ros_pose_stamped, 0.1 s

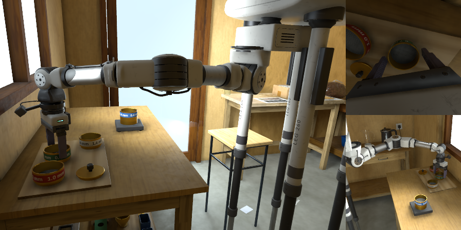R 874 -79 44, 0 0 -100, 38 -92 0, 94. Base. Camera 792 731 370, -34 -90 -27, -94 35 3
pose: {position: {x: 0.8737, y: -0.0789, z: 0.0442}, orientation: {x: -0.981, y: -0.196, z: -0.001, w: 0.001}}
gripper: {position: 0.0936}
base: {forward: 0.0000, left: 0.0000, turn_left: 0.000}

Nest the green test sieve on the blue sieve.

pose: {position: {x: 0.8743, y: -0.0792, z: 0.0360}, orientation: {x: -0.981, y: -0.196, z: -0.002, w: 0.000}}
gripper: {position: 0.0656}
